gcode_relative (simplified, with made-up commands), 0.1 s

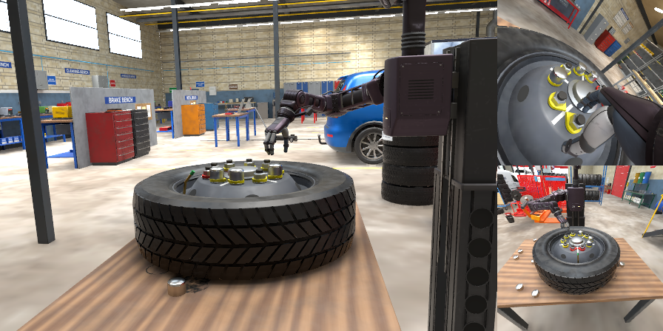R 457 -110 275, 0 1 -100, 64 77 1, 59, tips 12 4 105, 20 75 106, 5 75 105, -8 34 55, -18 33 50. Base. Camera 328 1260 463, 17 -97 -17, -99 -16 -3

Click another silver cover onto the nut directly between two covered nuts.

G91 G1 X-11.6 Y-20.2 Z-0.2 A0.0 B0.0 C-2.3 S58.8
